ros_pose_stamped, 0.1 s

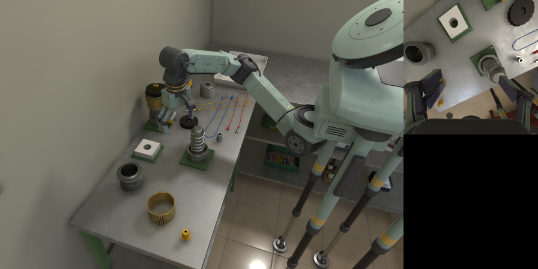R 675 123 212, -1 0 -100, -51 -86 1, 111. Base. Camera 367 806 822, 23 -71 -66, -95 -32 3
pose: {position: {x: 0.6754, y: 0.1230, z: 0.2119}, orientation: {x: 0.965, y: -0.263, z: -0.004, w: 0.002}}
gripper: {position: 0.1106}
base: {forward: 0.0000, left: 0.0000, turn_left: 0.000}

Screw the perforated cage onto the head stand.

pose: {position: {x: 0.7149, y: 0.1713, z: 0.1896}, orientation: {x: 0.993, y: -0.118, z: -0.002, w: 0.000}}
base: {forward: 0.0002, left: 0.0000, turn_left: 0.000}
